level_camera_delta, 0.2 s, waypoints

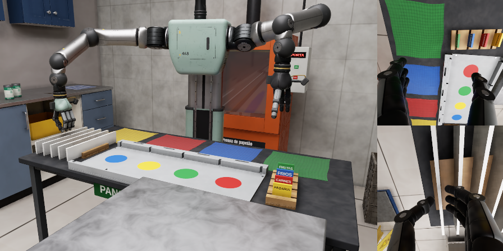R -604 370 1383, 0 100 1, 89 0 -45, 22, tips 0 -21 145, 23 18 147, 0 18 147, -23 18 147. L 344 222 1104, -1 100 0, -46 -1 -89, 126, tips 0 76 145, 23 -74 147, 0 -74 147, -23 -74 147. Base. Camera 460, 0 25 97, 100 -1 0

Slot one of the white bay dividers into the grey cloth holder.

R500508500500500500489t500509497i500495498m500495498r500495498 L500500500 B500500500
